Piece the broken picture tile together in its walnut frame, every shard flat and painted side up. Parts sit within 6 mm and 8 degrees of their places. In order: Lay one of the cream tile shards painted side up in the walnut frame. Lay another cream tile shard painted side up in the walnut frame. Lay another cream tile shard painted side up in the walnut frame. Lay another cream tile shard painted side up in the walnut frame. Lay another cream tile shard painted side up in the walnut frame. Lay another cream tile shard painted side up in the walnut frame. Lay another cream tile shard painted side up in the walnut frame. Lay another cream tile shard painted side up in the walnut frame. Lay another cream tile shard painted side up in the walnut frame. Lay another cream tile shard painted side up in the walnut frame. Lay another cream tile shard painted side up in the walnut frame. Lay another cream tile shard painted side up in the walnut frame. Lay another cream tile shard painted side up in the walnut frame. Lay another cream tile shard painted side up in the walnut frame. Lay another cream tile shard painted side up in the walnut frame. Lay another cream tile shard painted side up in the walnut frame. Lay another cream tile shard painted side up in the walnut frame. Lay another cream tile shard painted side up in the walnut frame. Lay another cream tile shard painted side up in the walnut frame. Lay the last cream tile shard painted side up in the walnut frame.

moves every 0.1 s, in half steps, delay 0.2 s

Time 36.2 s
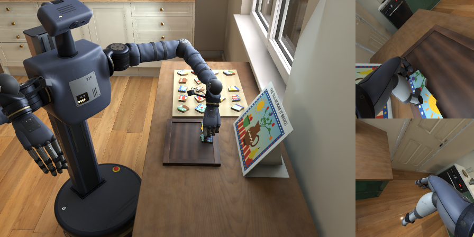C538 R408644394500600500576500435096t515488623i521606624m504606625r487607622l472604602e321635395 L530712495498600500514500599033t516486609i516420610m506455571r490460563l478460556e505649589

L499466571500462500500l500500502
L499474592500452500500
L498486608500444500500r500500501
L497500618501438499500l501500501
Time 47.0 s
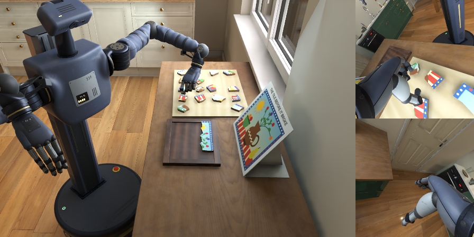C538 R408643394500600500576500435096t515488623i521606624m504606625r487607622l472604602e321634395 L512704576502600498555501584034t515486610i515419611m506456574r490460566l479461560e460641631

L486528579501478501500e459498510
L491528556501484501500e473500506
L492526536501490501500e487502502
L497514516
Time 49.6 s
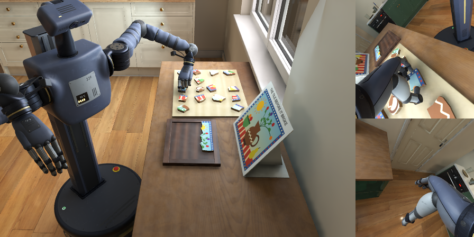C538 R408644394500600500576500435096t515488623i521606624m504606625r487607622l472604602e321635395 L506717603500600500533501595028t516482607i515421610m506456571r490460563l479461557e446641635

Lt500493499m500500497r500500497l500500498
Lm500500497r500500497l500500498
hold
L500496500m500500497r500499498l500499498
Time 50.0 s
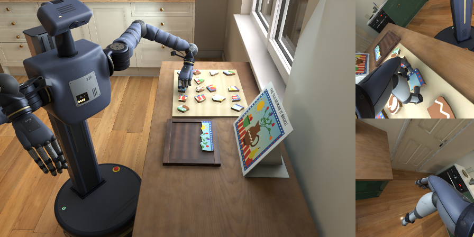C538 R408644394500600500576500435096t515488623i521606624m504606625r487607622l472604602e321635395 L506717603500600499533501595028t516482607i516421610m506456568r490460560l479460554e446641635

L500490500
L499482499
L500472497501498499500t500494498i501507498m500499498r499499499l500499499
L502466486500494500500
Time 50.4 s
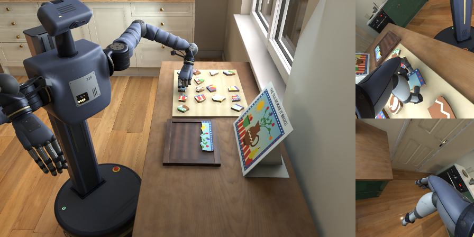C538 R408644394500600500576500435096t515488623i521606624m504606625r487607622l472604602e321635395 L506716603500600500533500595028t516481607i516420611m506456564r491459558l479460552e446641635

L505464470500488500500
L510466447500480500500r500499499
L514468427500472500500
L517474403500464500500
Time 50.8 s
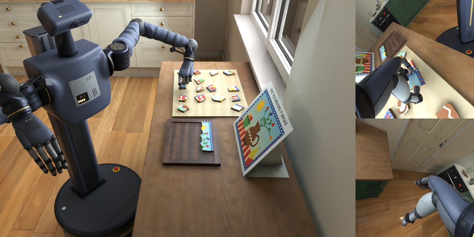C538 R408643394500600500576500435096t515488623i521606624m504606625r487607622l472604602e321635395 L507709599500600500526500596028t516481607i516420611m506455563r490459557l478459551e444639636

L519480386500458500500
L522490375499452499500
L523496371499450499500
L521500374499452499500
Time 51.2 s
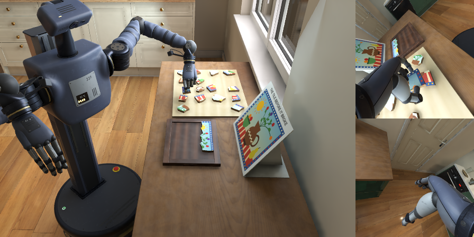C538 R408644394500600500576500435096t515488623i521606624m504606625r487607622l472604602e321635395 L511704577500600501499499600028t516481607i516420611m506455563r490458556l478459551e445637635

L520500381499454499500
L519500391497458497500
L518500398497462497500
L515500404499464499500
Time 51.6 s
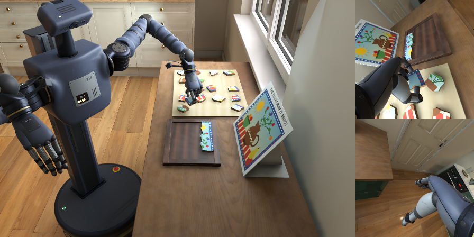C538 R408644394500600500576500435096t515488623i521606624m504606625r487607622l472604602e321635395 L515704551499600500464500593028t516481607i516420611m506455563r490458556l478459551e457632632

L517500400499462499500
L520500392500458497500
L523498384500454497500
L523498374498452496500
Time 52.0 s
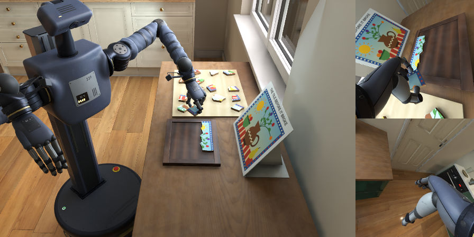C538 R408643394500600500576500435096t515488623i521606624m504606625r487607622l472604602e321635395 L519704529500600499440501580028t516481607i516420611m506455563r490458556l478459551e474636624

L524500367498448496500
L524502364500448497500
L523508368501450499500e576560330
L521514377501452499500
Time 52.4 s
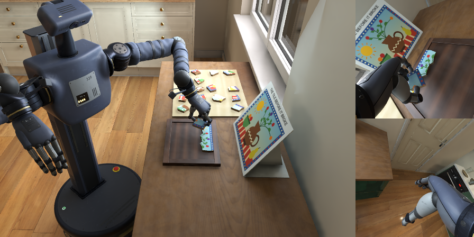C538 R408643394500600500576500435096t515488623i521606624m504606625r487607622l472604602e321635395 L523704502501600498416502554028t516481607i516420611m506455563r490458556l478459551e497652602

L519518391501458499500
L514522411501464499500
L511522433503472497500e505510403
L509522454500482497500e502502435
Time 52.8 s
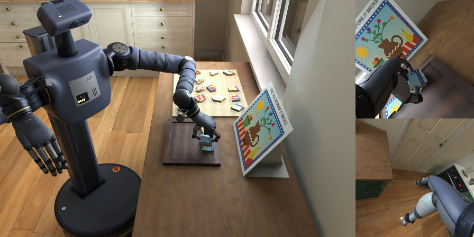C538 R408644394500600500576500435096t515488623i521606624m504606625r487607622l472604602e321635395 L528707477501600499403502524028t516481607i516420611m506455563r490458556l478459551e509663568

L505516473500490497500
L502508489
hold
L499500501500500500500
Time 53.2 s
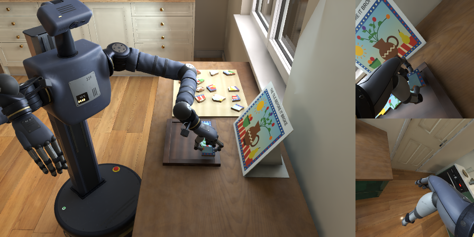C538 R408644394500600500576500435096t515488623i521606624m504606625r487607622l472604602e321635395 L530712468503600500401503512028t516481607i516420611m506455563r490458556l478459551e510665552

L499500501
L499500501493500499500
L499500501479500500500
L499502504469500499500
